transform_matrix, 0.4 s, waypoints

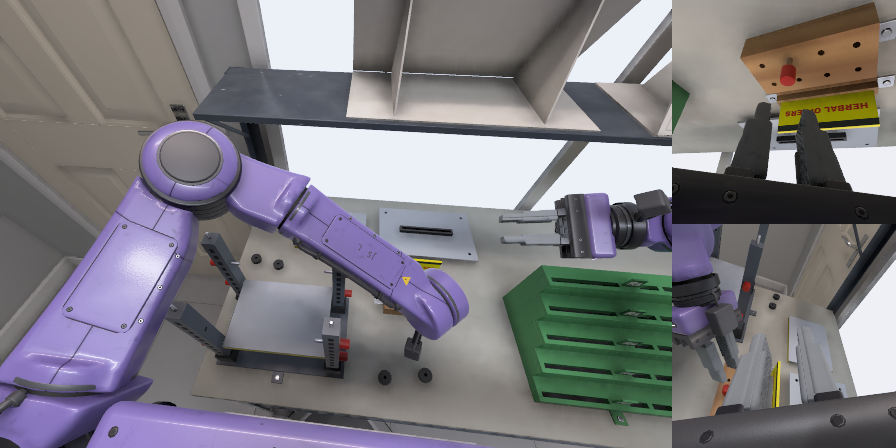R 420 -253 298, 9 95 -29, 86 7 50, 25. L 375 -164 120, 46 -27 -84, 51 86 0, 24. Base. Head 6 52. Camera 125 7 649, 62 6 -78, 10 -99 0
right matrix: -0.495 0.864 0.090 0.420 0.300 0.072 0.951 -0.253 0.816 0.498 -0.295 0.298; gripper: 0.025
left matrix: -0.729 0.505 0.462 0.375 0.427 0.863 -0.270 -0.164 -0.535 0.001 -0.845 0.120; gripper: 0.024
base: 0.000 0.000 0.000
head: 0.100 0.900

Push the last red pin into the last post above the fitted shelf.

left matrix: -0.734 0.505 0.454 0.387 0.431 0.863 -0.263 -0.171 -0.525 0.003 -0.851 0.066
